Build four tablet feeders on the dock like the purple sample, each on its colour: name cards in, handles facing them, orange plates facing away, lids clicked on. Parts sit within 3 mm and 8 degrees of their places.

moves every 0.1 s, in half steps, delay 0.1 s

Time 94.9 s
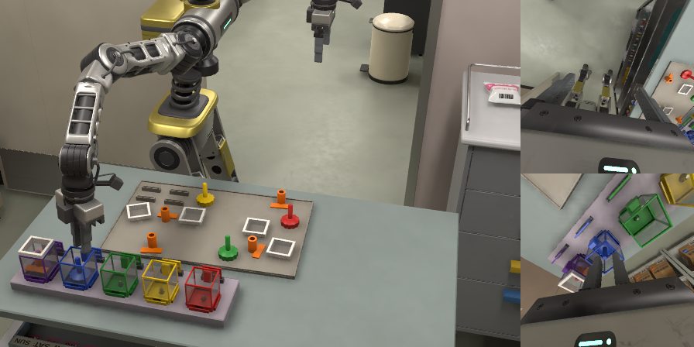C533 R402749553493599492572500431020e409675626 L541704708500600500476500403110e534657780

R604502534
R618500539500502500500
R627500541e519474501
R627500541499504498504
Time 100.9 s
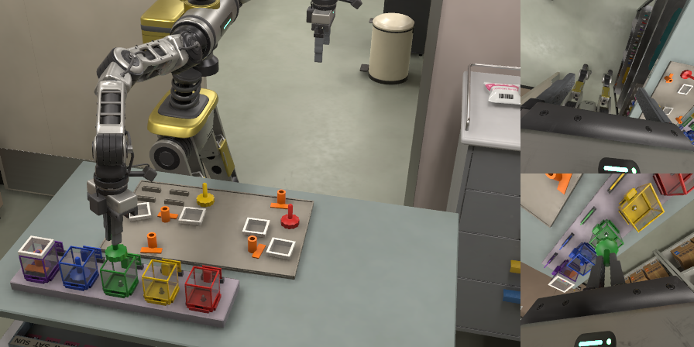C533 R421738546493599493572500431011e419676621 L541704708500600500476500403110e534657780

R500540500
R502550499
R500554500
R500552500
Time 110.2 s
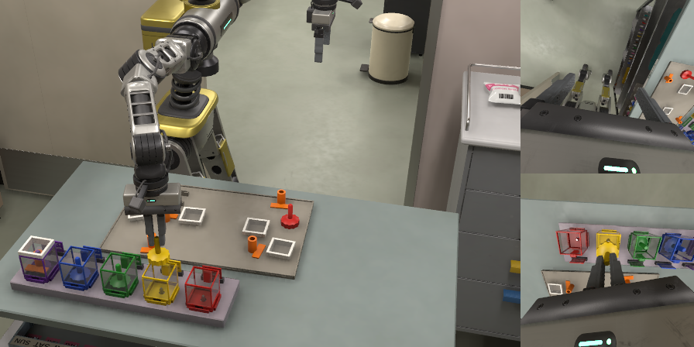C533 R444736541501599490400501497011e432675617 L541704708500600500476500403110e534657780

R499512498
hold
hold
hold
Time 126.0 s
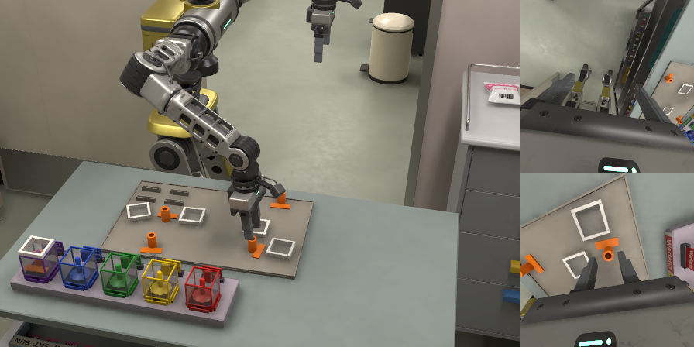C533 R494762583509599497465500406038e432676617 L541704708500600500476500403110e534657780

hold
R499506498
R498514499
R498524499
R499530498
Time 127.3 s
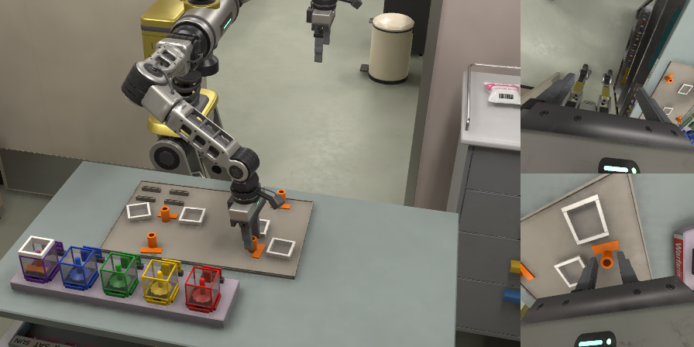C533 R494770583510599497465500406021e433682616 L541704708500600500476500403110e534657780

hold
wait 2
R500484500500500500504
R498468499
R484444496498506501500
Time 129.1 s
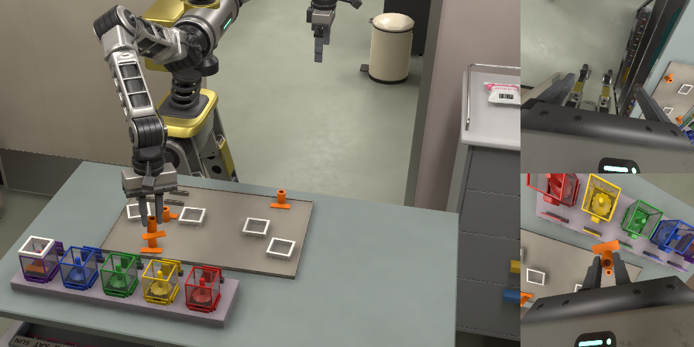C533 R432741562496599488404493474021e417655632 L541704708500600500476500403110e534657780

R380500462499552504500
R385500464499550504500
R396500468500546506500
R417500475500536506500
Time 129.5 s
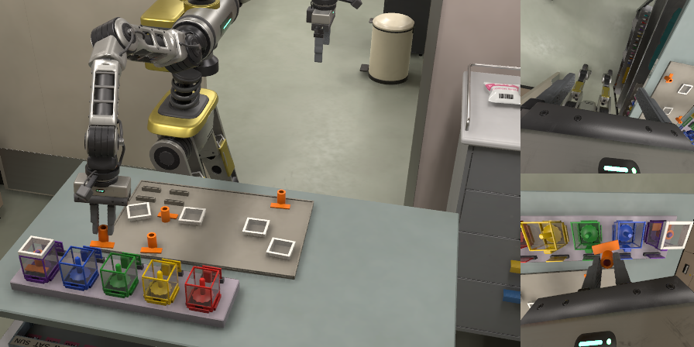C533 R408741554489599491401490510021e416663628 L541704708500600500476500403110e534657780

R437500482499526504500
R461500488501516502500
R481502493501508502500
R495508497
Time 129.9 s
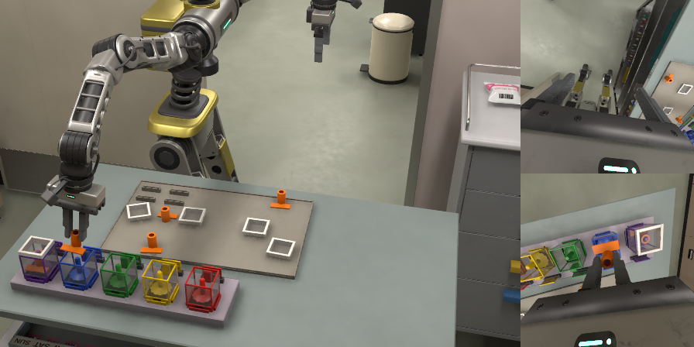C533 R399741552486599493403488523021e416668625 L541704708500600500476500403110e534657780

R498512501
R500510500
hold
hold
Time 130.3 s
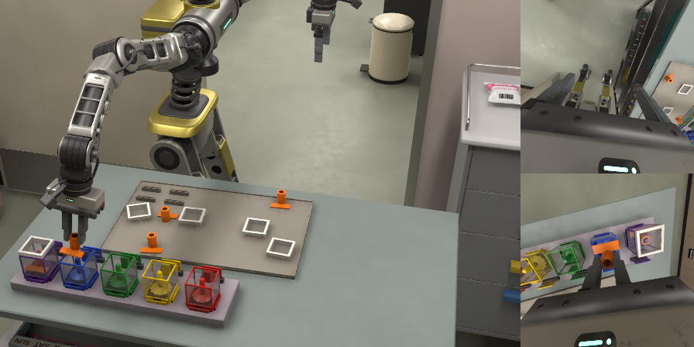C533 R398743551486599493404488524021e417670624 L541704708500600500476500403110e534657780

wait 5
R499512502500502500500
R499524502
R499524502
R500514500
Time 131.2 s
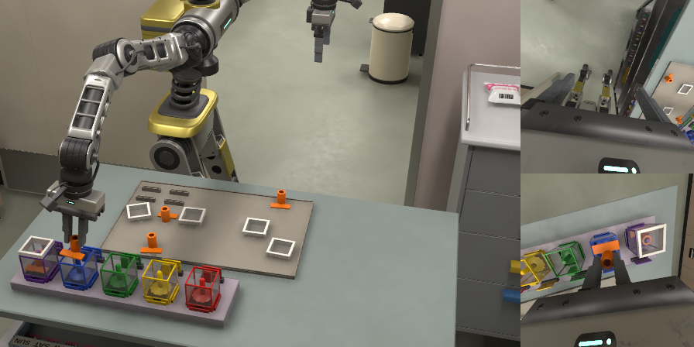C533 R398745552486599493404488524021e416671624 L541704708500600500476500403110e534657780

R504508499
R506506498
R505506497499500498500
R501508498498500494500
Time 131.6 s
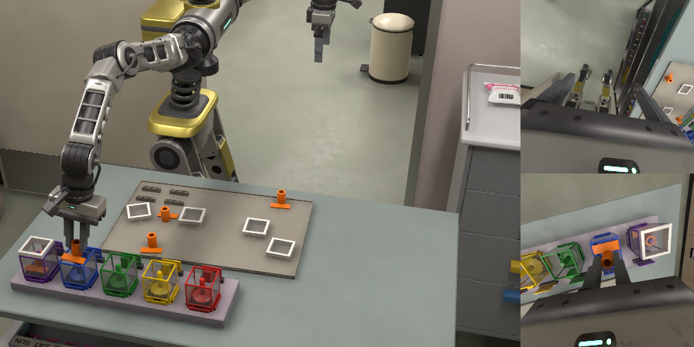C533 R399747552485599493404488525021e417672623 L541704708500600500476500403110e534657780

R498510499497500490500
R494512500497500488500
R496516501496500486500
R496522501496500486500
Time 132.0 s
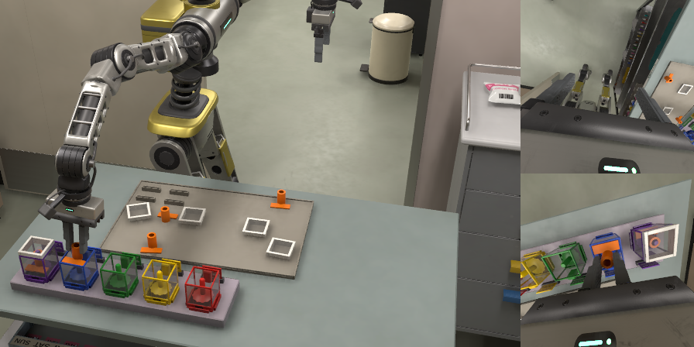C533 R398749551491599492403494525021e415673624 L541704708500600500476500403110e534657780

R498526501
R500530500
R500528500
R500524500
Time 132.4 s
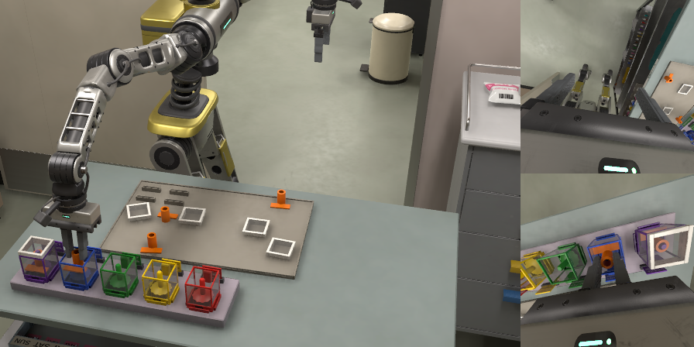C533 R398755551498599490403500525021e413677624 L541704708500600500476500403110e534657780

R500518500
R500512500
hold
R500502500
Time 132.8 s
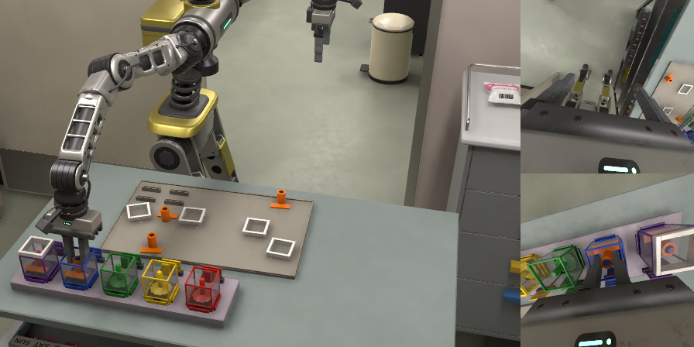C533 R398759551497599490403500525021e413679623 L541704708500600500476500403110e534657780

hold
hold
R500500500500500500510
R500500500500500500505
hold
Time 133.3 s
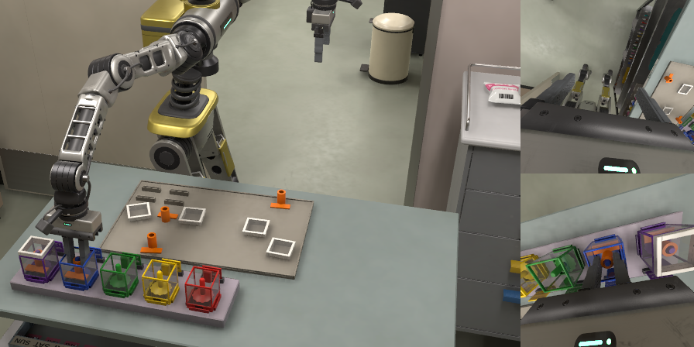C533 R398759551497599490403500525026e413679623 L541704708500600500476500403110e534657780

hold
hold
hold
R500486500
R500472500
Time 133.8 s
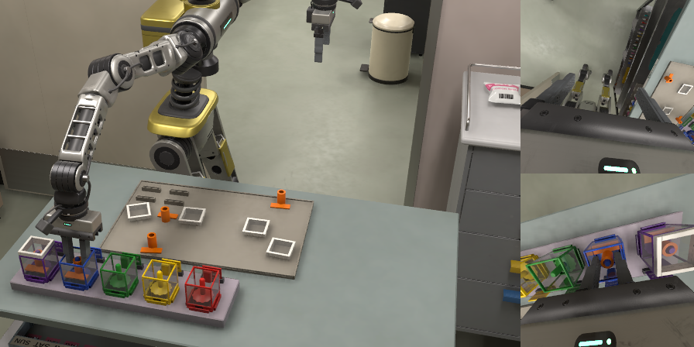C533 R398758551497599490403500525026e413678623 L541704708500600500476500403110e534657780

R498460501
R501456502
R505468505
R511484510500498500503
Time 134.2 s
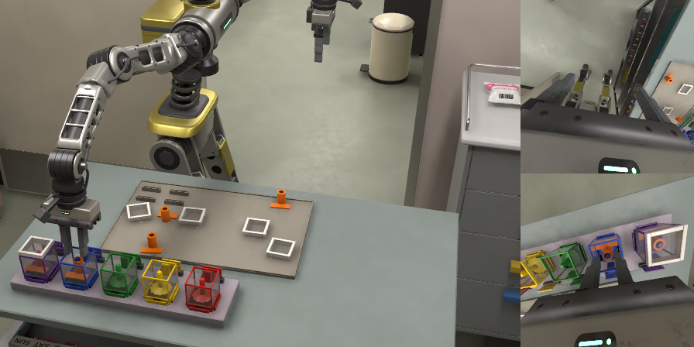C533 R398751552497599490403500525026e413675624 L541704708500600500476500403110e534657780

R525496524500496500500
R542498543500494500503
R562498562500492500500e491434537
R576498577500488500503
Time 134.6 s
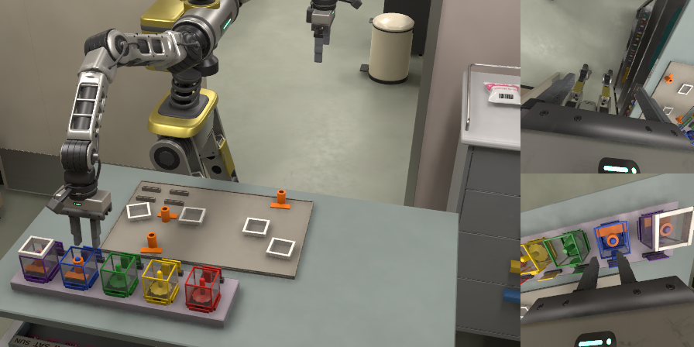C533 R407749560497599490402499521032e411663630 L541704708500600500476500403110e534657780

R587502586499486498500
R592506589501486498503
R584518581502488499500
R570530570502490499500
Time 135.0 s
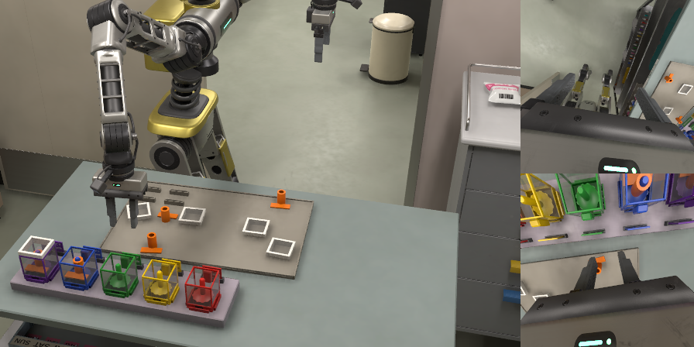C533 R423750576499599489401500512038e413652637 L541704708500600500476500403110e534657780

R553544552502494499500
R536550536502496499500
R518546520
R506534507
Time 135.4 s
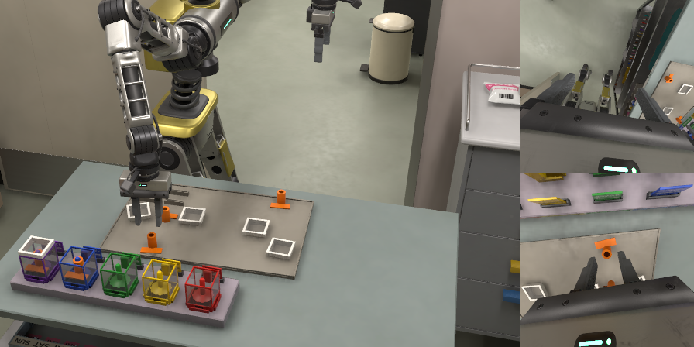C533 R433759586499599490400500508038e420648636 L541704708500600500476500403110e534657780

hold
hold
R498500501
hold
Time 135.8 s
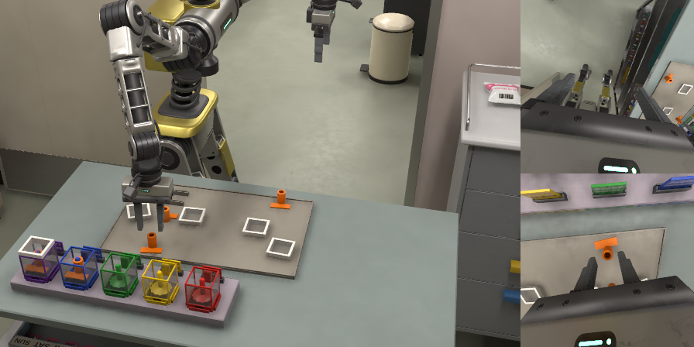C533 R433762586499599490400500508038e421650634 L541704708500600500476500403110e534657780

R500502500
R500508500500498500500
R499514498
R500524500
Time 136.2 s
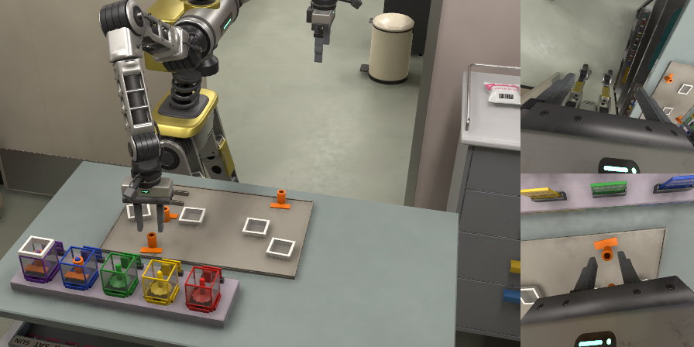C533 R433763586499599490400500507038e421651633 L541704708500600500476500403110e534657780

R500530500
R500526500
R500520500
hold
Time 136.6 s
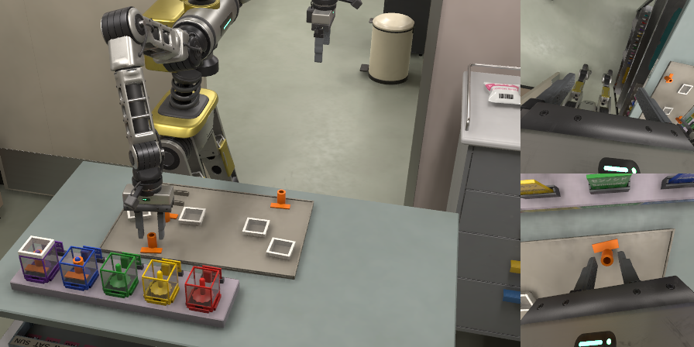C533 R433769586499599490400500507038e422654631 L541704708500600500476500403110e534657780

hold
hold
R500500500500500500479
hold
hold
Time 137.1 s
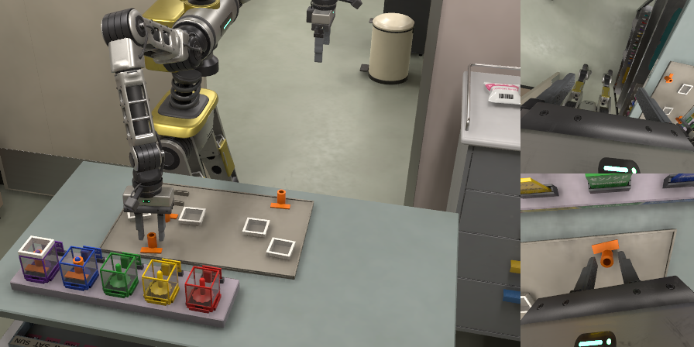C533 R433770586499599490400500507033e422655630 L541704708500600500476500403110e534657780

hold
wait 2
R500486500500500500504
R500468500
R498444494
